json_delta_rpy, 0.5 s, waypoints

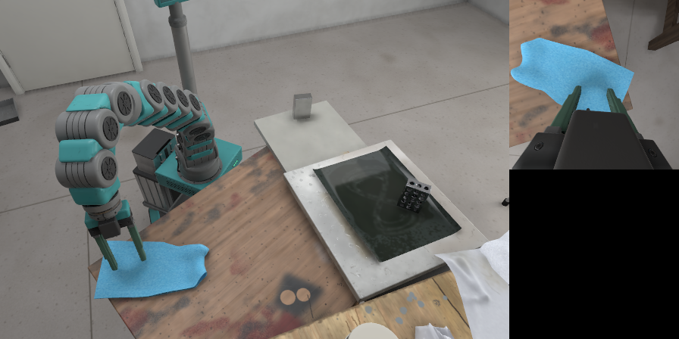R 268 -560 811, 22 -19 -96, -69 -72 -1, 49. Camera 683 -770 1508, -30 60 -74, 90 44 -1

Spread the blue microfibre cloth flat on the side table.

{"arm": {"position": {"x": -48.3, "y": -23.7, "z": 0.2}, "rotation": {"roll": 1.1, "pitch": 1.6, "yaw": -17.0}, "grip": 0.55}}
